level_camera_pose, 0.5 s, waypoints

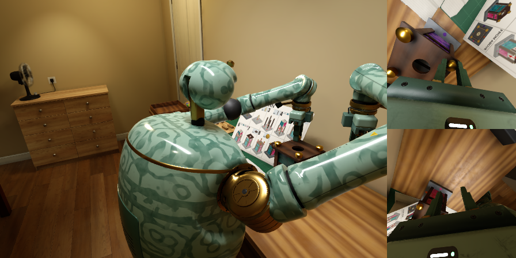R 462 367 649, 0 100 0, -34 0 -94, 44. L 401 439 905, 0 100 0, 65 0 76, 24. Base. Camera 660, -2 39 92, 100 6 0
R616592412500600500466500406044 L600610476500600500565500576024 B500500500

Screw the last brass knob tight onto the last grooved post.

L600610476501600501527499596039
